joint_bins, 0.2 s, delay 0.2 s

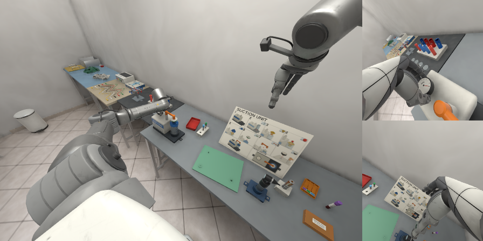R joints 103 34 -61 85 -110 96 -110, 619 56 530, 0 0 -100, 100 0 0, 104, tips 9 -10 133, 25 112 135, 7 113 135, -11 113 131. L joints 21 66 -25 83 31 -77 82, 603 694 169, -1 1 -100, -41 -91 -1, 42, tips 13 -18 134, 26 -76 135, 7 -76 135, -11 -46 60. Torso joints 884. Base. Camera 121 59 741, 58 49 -65, 65 -76 0

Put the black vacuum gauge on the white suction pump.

128 128 128 128 128 128 128 255 128 128 128 128 128 128 128 128 128 128 128 128 127 129 128 129 130 132 123 67 128 128 128 128 128 128 128 128 128 128 128 128 128 128 128 128
